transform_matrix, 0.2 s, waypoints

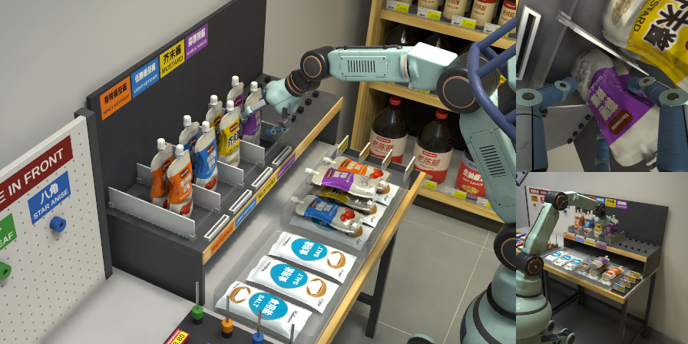R 663 -64 264, 61 2 -79, 79 4 61, 72, tips 0 -44 147, 38 22 146, -38 22 146. Base. Camera 9 1290 1214, 34 -72 -60, -89 -46 4
matrix: -0.038 0.789 0.614 0.663 0.999 0.035 0.016 -0.064 -0.009 0.614 -0.789 0.264; gripper: 0.072; thumb: 0.000 -0.044 0.147; index: 0.038 0.022 0.146; middle: -0.038 0.022 0.146
base: 0.000 0.000 0.000

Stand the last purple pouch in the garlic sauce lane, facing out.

matrix: -0.038 0.789 0.613 0.662 0.999 0.035 0.016 -0.064 -0.009 0.614 -0.790 0.263; gripper: 0.082; thumb: 0.000 -0.049 0.147; index: 0.042 0.025 0.146; middle: -0.042 0.024 0.146
